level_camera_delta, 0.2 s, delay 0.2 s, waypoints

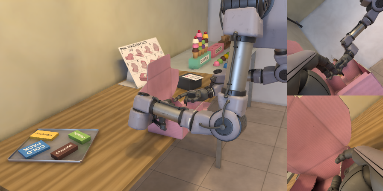R 182 537 1203, -52 22 -82, -83 10 55, 17, tips 24 44 94, 26 110 121, 5 41 64, -11 38 58, -27 36 54. L 77 521 1027, 33 78 54, -43 63 -65, 86, tips 15 5 124, 25 -95 126, 5 -98 125, -11 -40 66, -27 -38 60. Base. Camera 1387, -2 37 93, 100 6 0

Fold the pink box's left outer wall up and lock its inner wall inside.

R502504499498500498499t500500500i500500500m500499501r500500500l499500500 L503504502496499506482t500490500i499510500m500511500r500500500l500500499 B500500500
